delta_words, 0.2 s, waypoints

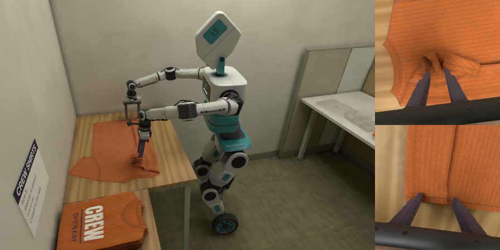R -399 962 1686, -5 100 -2, -96 -5 -29, 77. L -261 924 1188, -19 98 -6, -29 0 96, 37. Base. Camera 1771, 1 52 85, 100 -2 0

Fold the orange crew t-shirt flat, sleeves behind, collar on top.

R left 2 up 16 near 1 tipnear 1 cw 2 tipleft 1 close 3 L right 0 B500500500
